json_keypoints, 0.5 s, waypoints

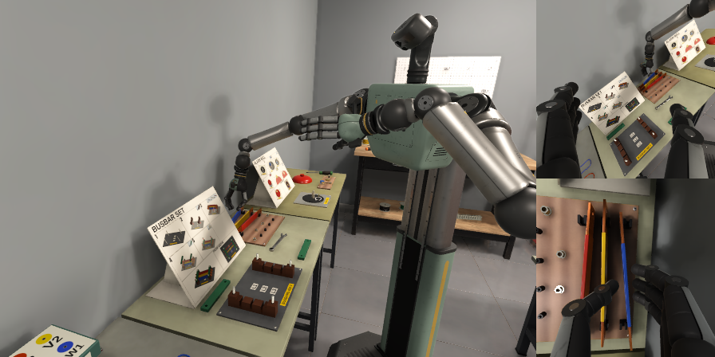R 547 -559 935, 25 18 -95, 83 -55 11, 18, tips 0 -19 145, 23 17 147, 0 17 146, -23 17 146. L 434 46 1381, 37 -85 -37, -88 -21 -42, 126, tips 0 76 145, 23 -74 147, 0 -74 147, -23 -74 147. Base. Camera 906 837 1548, -34 -89 -31, -93 36 1
{"right": {"points": [517.2, -580.1, 1049.4, 531.0, -548.6, 932.9, 562.7, -569.4, 937.3], "thumb": [0.0, -19.0, 144.7], "index": [23.0, 17.0, 146.7], "middle": [0.0, 17.0, 146.5], "ring": [-23.0, 16.9, 146.5]}, "left": {"points": [389.1, 147.8, 1425.8, 369.3, 30.9, 1350.4, 498.5, 60.9, 1411.5], "thumb": [0.0, 75.7, 144.9], "index": [23.0, -74.1, 146.5], "middle": [0.0, -74.1, 146.5], "ring": [-23.0, -74.1, 146.5]}, "base": [0.0, 0.0, 0.000]}

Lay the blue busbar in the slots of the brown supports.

{"right": {"points": [523.7, -581.7, 993.2, 536.9, -549.8, 876.7, 569.1, -570.5, 881.0], "thumb": [0.0, -18.8, 145.4], "index": [23.0, 16.6, 146.8], "middle": [0.0, 17.3, 146.6], "ring": [-23.0, 17.2, 146.6]}, "left": {"points": [389.0, 148.0, 1425.6, 369.2, 31.0, 1350.5, 498.5, 61.1, 1411.6]}}
